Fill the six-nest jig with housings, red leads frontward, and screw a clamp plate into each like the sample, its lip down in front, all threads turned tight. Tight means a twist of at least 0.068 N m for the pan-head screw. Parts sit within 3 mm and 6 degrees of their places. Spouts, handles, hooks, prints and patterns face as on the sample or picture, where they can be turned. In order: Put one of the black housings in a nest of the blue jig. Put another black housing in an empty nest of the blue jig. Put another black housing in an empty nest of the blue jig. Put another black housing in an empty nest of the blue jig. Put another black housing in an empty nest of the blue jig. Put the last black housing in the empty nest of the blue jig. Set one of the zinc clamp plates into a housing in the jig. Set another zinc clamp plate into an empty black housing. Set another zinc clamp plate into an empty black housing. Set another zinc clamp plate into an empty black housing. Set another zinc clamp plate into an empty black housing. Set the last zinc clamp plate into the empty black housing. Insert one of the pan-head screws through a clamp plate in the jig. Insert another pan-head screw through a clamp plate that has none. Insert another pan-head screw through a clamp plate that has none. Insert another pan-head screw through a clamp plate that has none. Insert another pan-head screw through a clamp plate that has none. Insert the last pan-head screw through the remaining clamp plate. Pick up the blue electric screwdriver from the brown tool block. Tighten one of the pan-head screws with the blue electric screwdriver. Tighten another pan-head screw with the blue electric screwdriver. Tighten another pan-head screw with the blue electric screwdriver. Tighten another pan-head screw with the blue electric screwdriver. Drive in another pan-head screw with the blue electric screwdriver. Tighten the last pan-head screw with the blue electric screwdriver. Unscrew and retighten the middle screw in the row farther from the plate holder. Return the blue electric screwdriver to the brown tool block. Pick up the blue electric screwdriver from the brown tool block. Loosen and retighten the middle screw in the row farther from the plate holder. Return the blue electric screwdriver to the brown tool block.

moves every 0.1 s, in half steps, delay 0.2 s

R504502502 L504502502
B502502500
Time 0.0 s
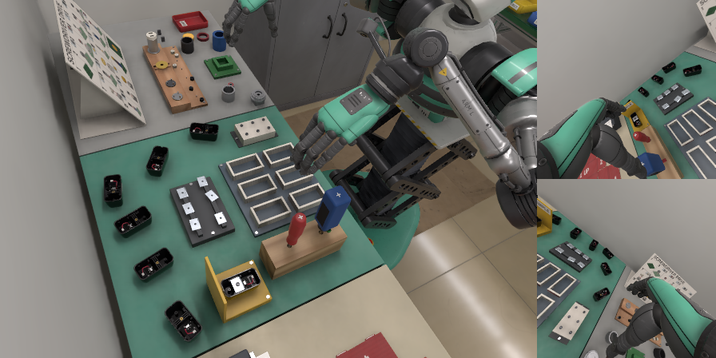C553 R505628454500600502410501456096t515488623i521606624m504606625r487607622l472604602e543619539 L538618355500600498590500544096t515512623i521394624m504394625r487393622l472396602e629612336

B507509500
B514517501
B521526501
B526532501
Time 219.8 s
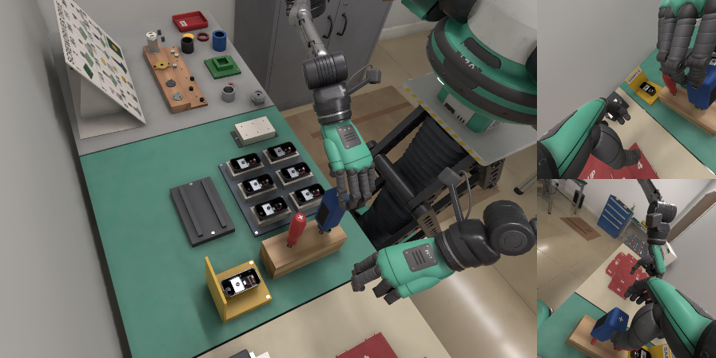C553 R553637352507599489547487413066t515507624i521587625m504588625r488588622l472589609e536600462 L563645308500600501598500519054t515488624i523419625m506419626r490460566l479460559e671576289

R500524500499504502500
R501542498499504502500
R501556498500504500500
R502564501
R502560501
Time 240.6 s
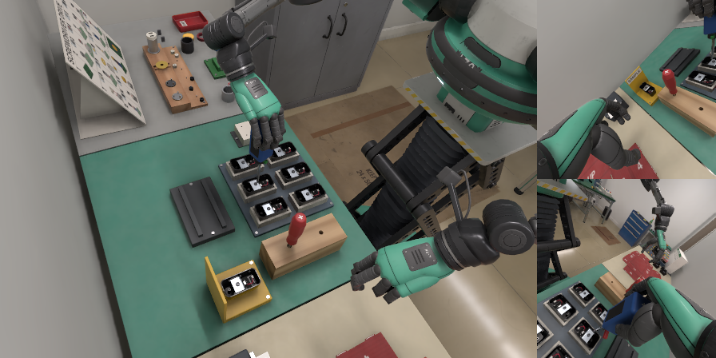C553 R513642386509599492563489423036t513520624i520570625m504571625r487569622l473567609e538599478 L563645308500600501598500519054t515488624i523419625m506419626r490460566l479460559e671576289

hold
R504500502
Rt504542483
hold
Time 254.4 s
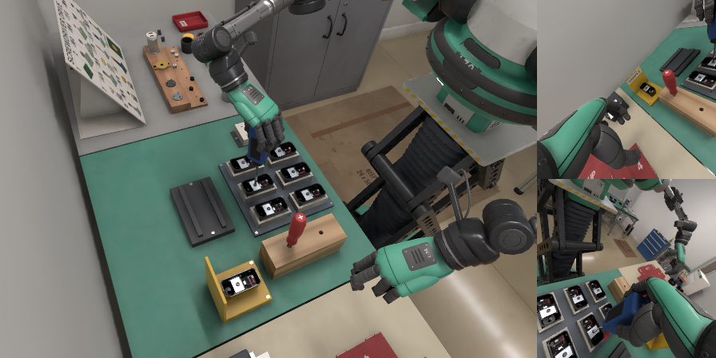C553 R513647388510599493583488446036t511519624i522569625m505571625r488569622l473567609e537602470 L563644308500600501598500519054t515488624i523419625m506419626r490460566l479460559e671576289

R504500500500510500500t503543483r501492497
R504500500500522500500
R507500504499524502500
R507500504499522502500t505543484r501492498
hold
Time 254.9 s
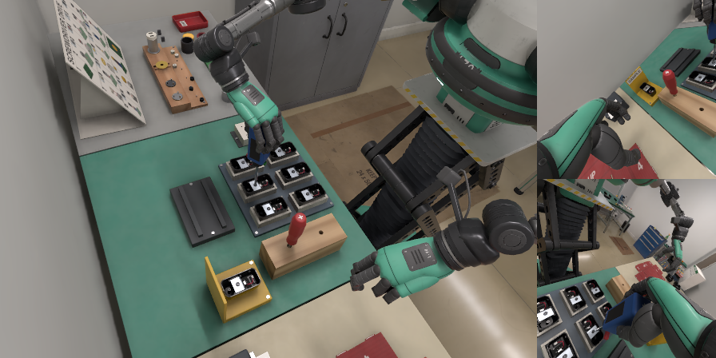C553 R513647388510599493579488440036t510519624i522569625m505571625r488570622l473567609e537602472 L563645308500600501598500519054t515488624i523419625m506419626r490460566l479460559e671576289

R501500503498504499500t506544484
hold
Rt507544483
R507500504499502502500
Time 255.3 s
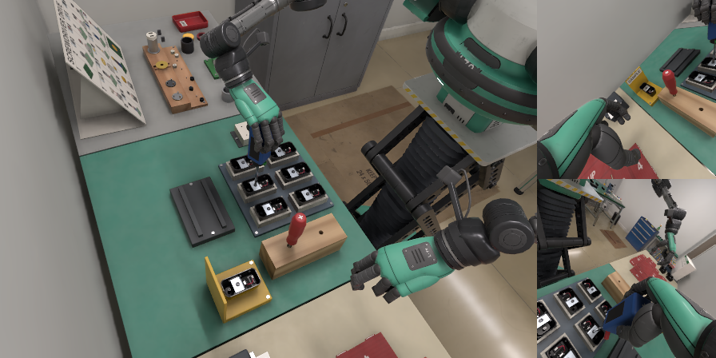C553 R513647388509599492573488432036t510519624i522569625m505571625r488570622l473567609e538603476 L563644308500600501598500519054t515488624i523419625m506419626r490460566l479460559e671576289

R507498504499504502500
R504494502500508500500t507544483m499487496
R503488499
R504484500
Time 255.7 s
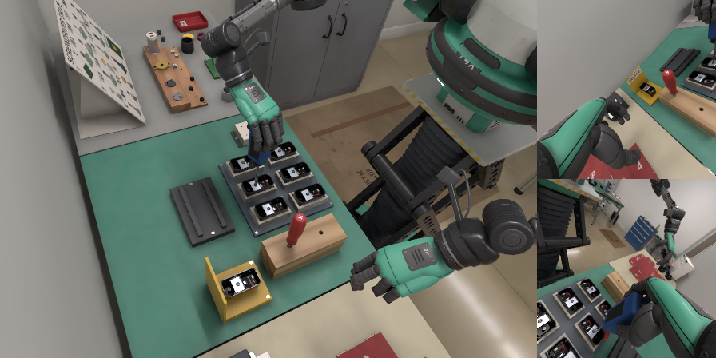C553 R514647388508599491572488431036t512519624i522569625m505571625r488569622l473567609e539603477 L563645308500600501598500519054t515488624i523419625m506419626r490460566l479460559e671576289

R504488502e491490478
hold
hold
hold
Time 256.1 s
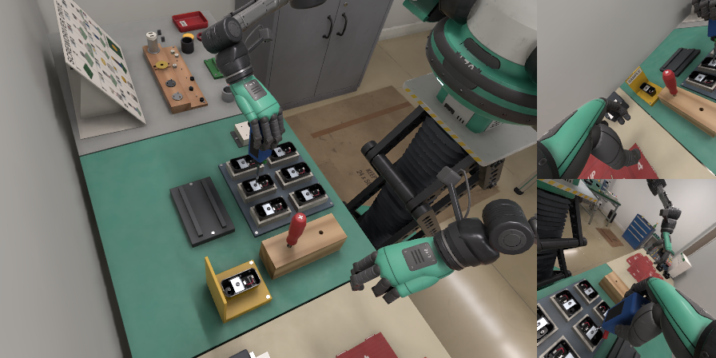C553 R514645388508599491570488430036t514519624i521569625m503570625r488568622l473567609e538602478 L563645308500600501598500519054t515488624i523419625m506419626r490460566l479460559e671576289

R503492504500502500500t506544483m501488496
R501484507
R498482517501504503500
R492488534501510503500
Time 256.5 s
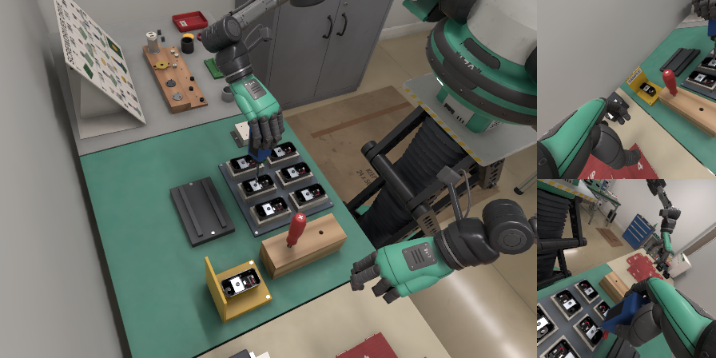C553 R513644388508599491569488429036t514519624i521569625m504570625r488568622l473567609e538601478 L563645308500600501598500519054t515488624i523419625m506419626r490460566l479460559e671576289

R481494553500514500500
R476498562500516500500
R477502556502514501500
R483502545502512501500
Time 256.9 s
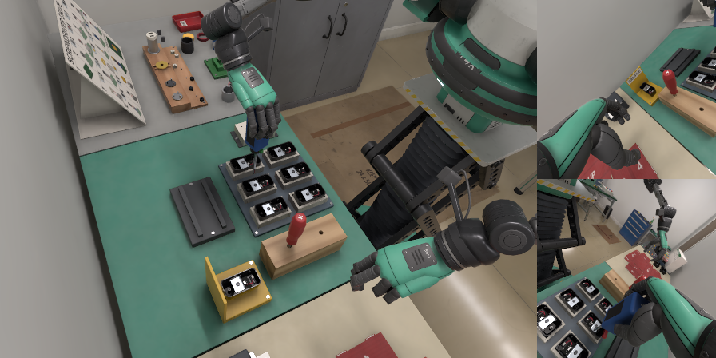C553 R510642395507599491565489425036t515519625i521569625m504570625r488567622l473567609e539600484 L563645308500600501598500519054t515488624i523419625m506419626r490460566l479460559e671576289

R491506527502508501500
R497510514
R501508507500502500500
R502504505
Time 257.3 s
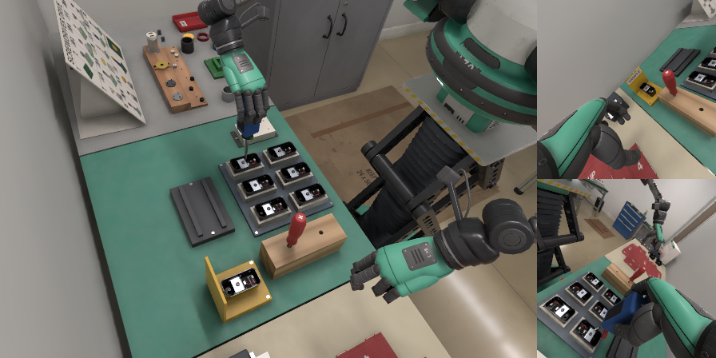C553 R506643404506599492558490419036t516519625i521569625m504570625r488567622l473567609e542599490 L563645308500600501598500519054t515488624i523419625m506419626r490460566l479460559e671576289

hold
hold
hold
hold
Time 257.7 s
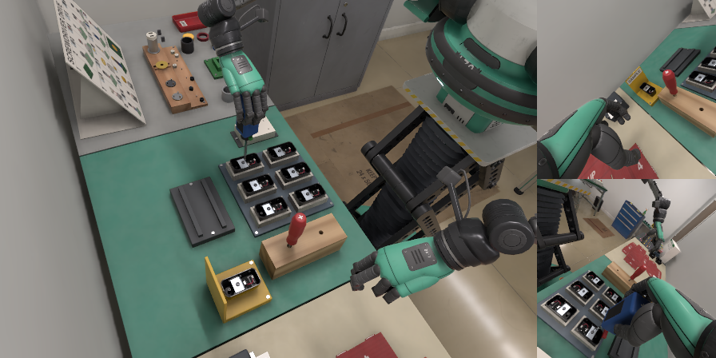C553 R506644405506599492557490419036t516519625i521569625m504570625r488567622l473567609e542599491 L563645308500600501598500519054t515488624i523419625m506419626r490460566l479460559e671576289

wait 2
R502500501
R499506502
R499512502
R502516501
R502518501
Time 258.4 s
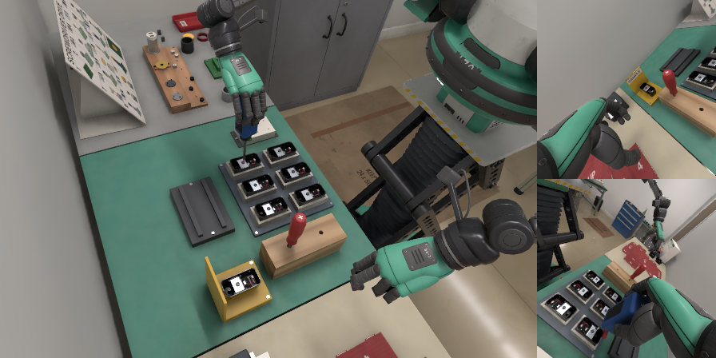C553 R505645405506599492557490419036t516519625i521569625m504570625r488567622l473567609e542599490 L563645308500600501598500519054t515488624i523419625m506419626r490460566l479460559e671576289

R504522502
hold
hold
R500518504501502498500
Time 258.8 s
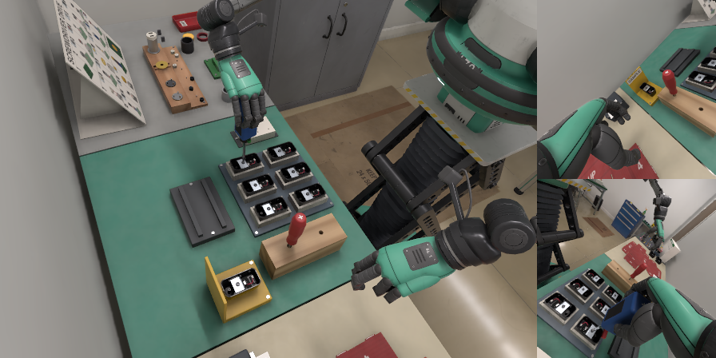C553 R505647404505599491557490419036t516519624i522570625m504570625r488567622l473567609e542600490 L563644308499600501598500519054t515488624i523419625m506419626r490460566l479460559e671576289

R500516504
R503516504501502498500
R506516505500502500500
R505514504500502500500
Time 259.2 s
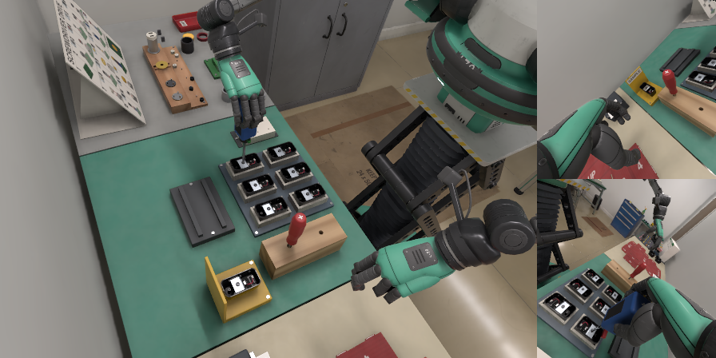C553 R505647404506599491556490418036t516519624i522570625m504570625r488567622l473567609e542600490 L563645308500600501598500519054t515488624i523419625m506419626r490460566l479460559e671576289

hold
R501514503501502498500
hold
R505516504500502500500
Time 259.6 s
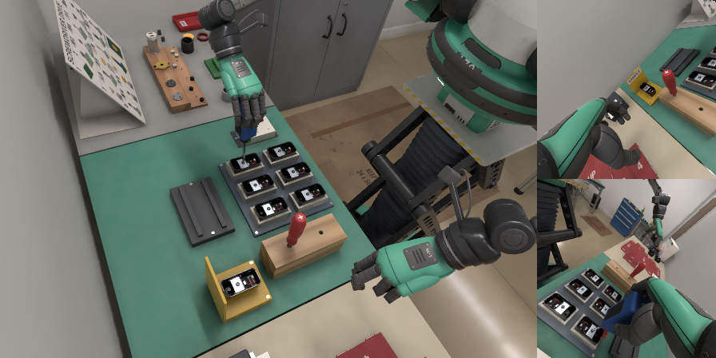C553 R505647404505599491556490418036t516519624i522570625m504570625r488567622l473567609e543600491 L563644308500600501598500519054t515488624i523419625m506419626r490460566l479460559e671576289

R505516504500502500500
hold
R501514503501504498500
hold
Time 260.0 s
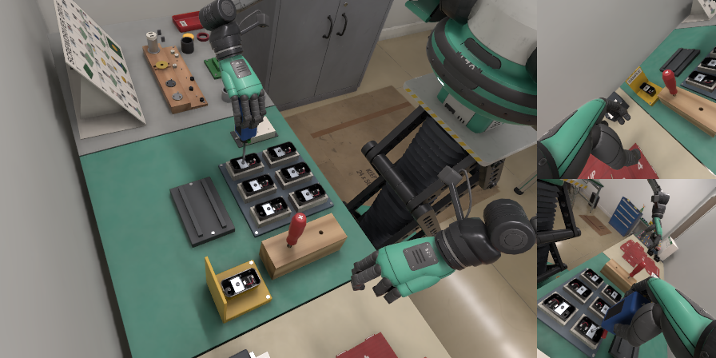C553 R505647404505599491554490417036t516519624i522570625m504570625r488567622l473567609e543600491 L563644308500600501598500519054t515488624i523419625m506419626r490460566l479460559e671576289

R503516504
hold
hold
hold
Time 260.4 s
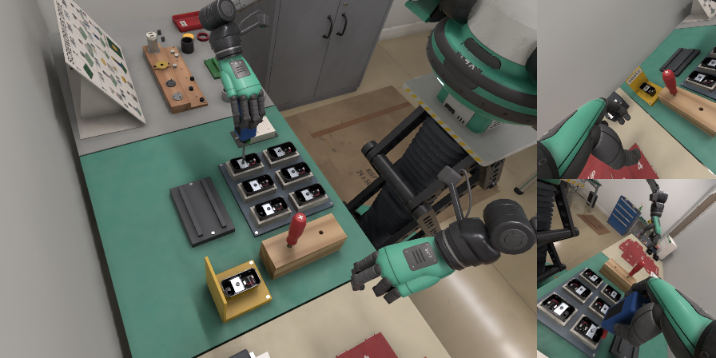C553 R505647404505599491553490416036t516519624i522570625m504570625r488567622l473567609e543600491 L563644308500600501598500519054t515488624i523419625m506419626r490460566l479460559e671576289

hold
R505514504500502500500
R505512504
R505510504
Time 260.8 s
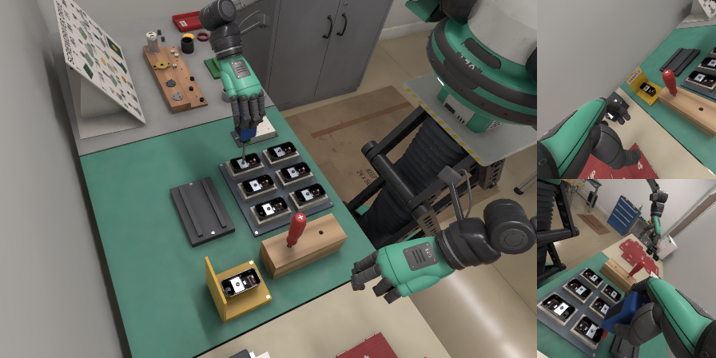C553 R505647404505599491553490416036t516519624i522570625m504570625r488567622l473567609e543600491 L563644308500600501598500519054t515488624i523419625m506419626r490460566l479460559e671576289

R501510503501502498500
hold
R504510502500504500500
hold
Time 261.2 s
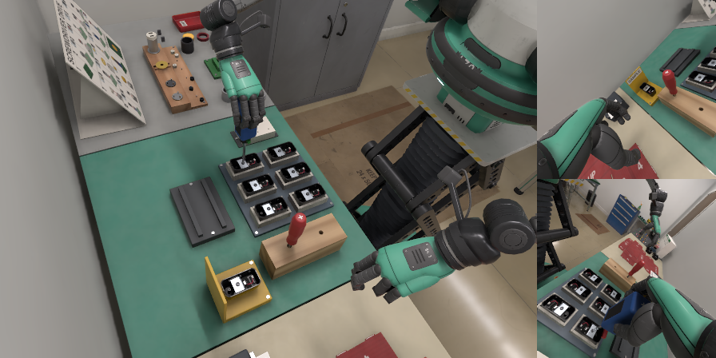C553 R505647404506599491552490415036t516519624i522570625m504570625r488567622l473567609e543600492 L563644308500600501598500519054t515488624i523419625m506419626r490460566l479460559e671576289

R505508504
R505510504500502500500
hold
hold
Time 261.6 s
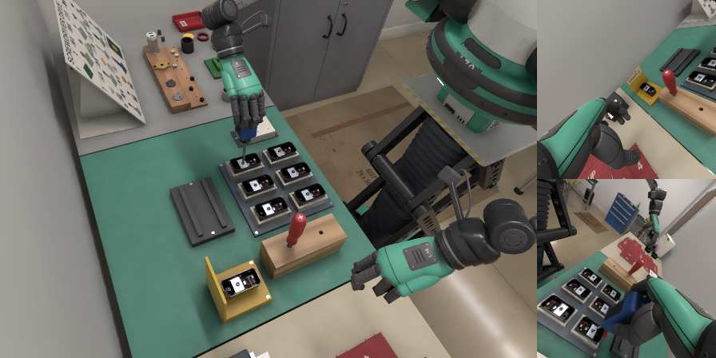C553 R505647404505599491550490414036t516519624i522570625m504570625r488567622l473567609e543600492 L563644308500600501598500519054t515488624i523419625m506419626r490460566l479460559e671576289

R504508502500502500500
hold
hold
R501508503501502498500
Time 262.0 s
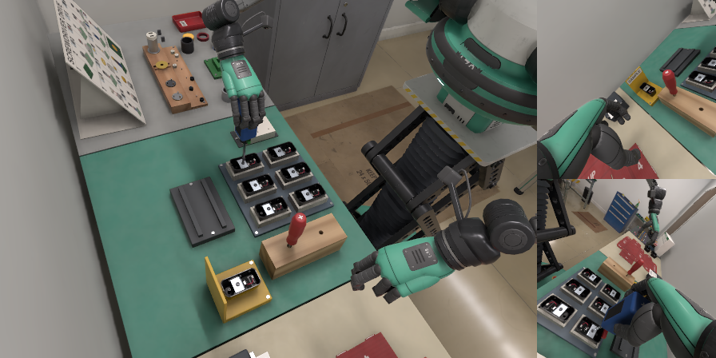C553 R505647404505599491549490414036t516519624i522570625m504570625r488567622l473567609e544600493 L563644308500600501598500519054t515488624i523419625m506419626r490460566l479460559e671576289

hold
R504510502500502500500
hold
R504508502500502500500
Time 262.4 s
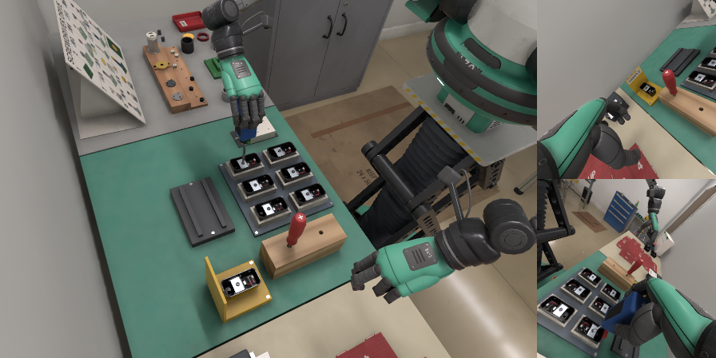C553 R505647404505599491549490413036t515519624i522570625m504570625r488568622l473567609e544600493 L563644308500600501598500519054t515488624i523419625m506419626r490460566l479460559e671576289

R504500502500500500500
L502502501
Ri498479493r500493498
L504500502
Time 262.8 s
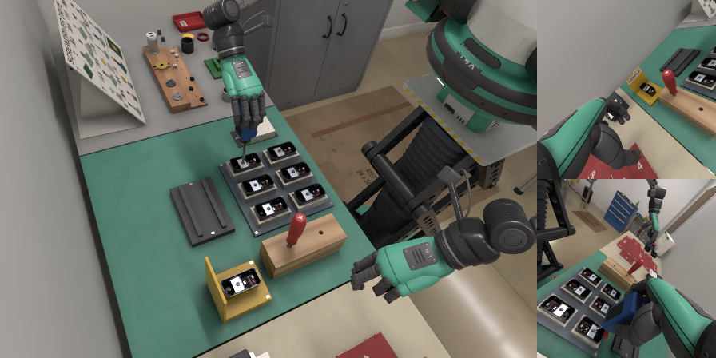C553 R505647404505600492550490414036t513519624i522569625m504571625r488569622l473567609e544600493 L563644308500600501598500519054t515488624i523419625m506419626r490460566l479460559e671576289

hold
Rt508543483
hold
R502500501500490500500
